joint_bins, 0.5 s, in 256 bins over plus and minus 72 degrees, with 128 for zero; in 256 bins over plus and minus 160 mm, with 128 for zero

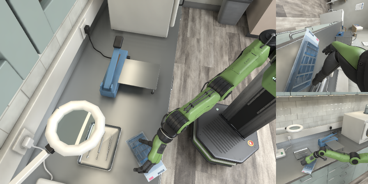R joints 73 -7 32 -54 -68, 834 -106 50, 53 -48 -70, 57 81 -13, 96, tips 15 -12 123, 21 106 124, 4 106 125, -13 107 122. Torso joints 575. Camera 968 41 854, -31 -43 -85, -83 55 2

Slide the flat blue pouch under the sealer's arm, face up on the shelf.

123 128 132 129 127 255 128 128 128 128 128 128 128 128 128 128 128 128 128
